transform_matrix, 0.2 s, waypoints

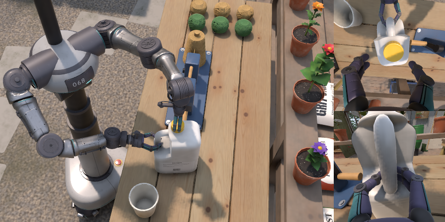R 410 117 154, 66 74 -11, 75 -67 0, 15, tips 0 -14 95, 8 12 96, -8 13 96. L 458 164 314, -1 -1 -100, -67 75 0, 65, tips 0 39 97, 8 -38 97, -8 -38 97. Camera 961 -319 1385, -43 37 -83, 64 77 1
right matrix: 0.071 0.747 0.661 0.410 0.078 -0.665 0.743 0.117 0.994 -0.001 -0.106 0.154; gripper: 0.015; thumb: 0.000 -0.014 0.095; index: 0.008 0.012 0.096; middle: -0.008 0.013 0.096
left matrix: -0.745 -0.667 -0.010 0.458 -0.667 0.745 -0.008 0.164 0.013 0.001 -1.000 0.314; gripper: 0.065; thumb: 0.000 0.039 0.097; index: 0.008 -0.038 0.097; middle: -0.008 -0.038 0.097

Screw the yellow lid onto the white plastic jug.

right matrix: 0.072 0.746 0.662 0.408 0.078 -0.666 0.742 0.113 0.994 -0.002 -0.107 0.153; gripper: 0.000; thumb: 0.000 0.012 0.080; index: 0.008 -0.008 0.086; middle: -0.008 -0.008 0.086
left matrix: -0.745 -0.667 -0.010 0.457 -0.667 0.745 -0.007 0.164 0.012 0.001 -1.000 0.315; thumb: 0.000 0.039 0.096
